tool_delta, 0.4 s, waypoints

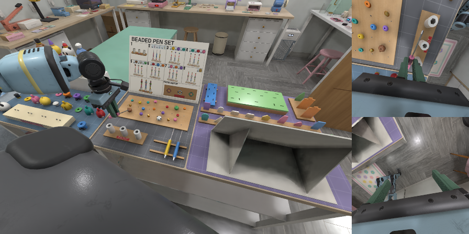R 542 162 -74, 0 100 0, 87 0 -50, 110. L -256 422 402, 4 100 -2, -26 -1 -97, 13. Base. Head 30 48. Camera 514, 0 74 67, 100 0 0

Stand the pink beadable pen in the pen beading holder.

R500500500500500500500 L481525466501577499496 E499500
